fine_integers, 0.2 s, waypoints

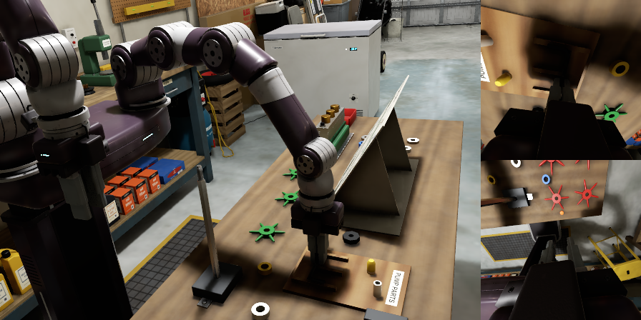R 285 -240 1081, -1 1 -100, 7 -100 -1, 26. L 549 64 830, 0 0 -100, -100 0 0, 6. Base. Camera 782 -629 1385, -45 80 -40, 89 45 -11
28495,-23969,108118,-31329,-1131,134,2599,54913,6413,82991,22208,-22159,-20,561,0,0,0

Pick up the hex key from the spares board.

28505,-23965,108108,-31334,-1132,134,2599,54950,6365,84733,22084,-22036,444,0,3,-21,-1
